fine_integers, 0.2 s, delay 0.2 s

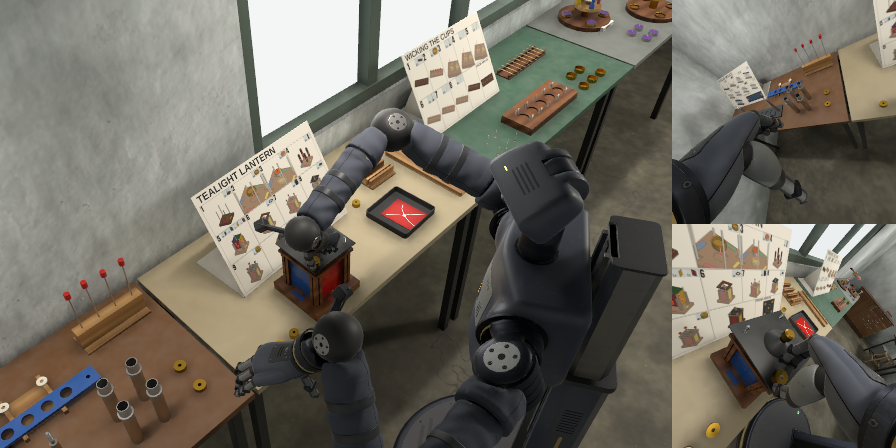R 510 -81 188, 0 -1 -100, -7 -100 1, 16, tips 14 30 124, 24 61 125, 6 62 125, -10 42 56, -22 42 51. L 443 345 347, 0 0 -100, -100 0 0, 96, tips 15 12 123, 21 -106 124, 4 -106 125, -13 -107 122, -28 -104 102. Base. Camera 205 870 1287, 18 -69 -70, -97 -26 0
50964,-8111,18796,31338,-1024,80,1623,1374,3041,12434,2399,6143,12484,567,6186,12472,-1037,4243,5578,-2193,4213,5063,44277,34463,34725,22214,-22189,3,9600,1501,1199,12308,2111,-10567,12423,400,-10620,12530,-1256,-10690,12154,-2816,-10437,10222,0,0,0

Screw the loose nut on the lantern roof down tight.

50924,-8286,18799,31309,-2621,-9,148,1636,4511,12026,2300,5753,12379,560,5683,12301,-1044,4302,5516,-2148,4212,5052,44230,34334,34792,22217,-22198,-4,9600,1501,1198,12309,2112,-10566,12424,400,-10619,12530,-1256,-10691,12154,-2816,-10436,10223,-6,1,0
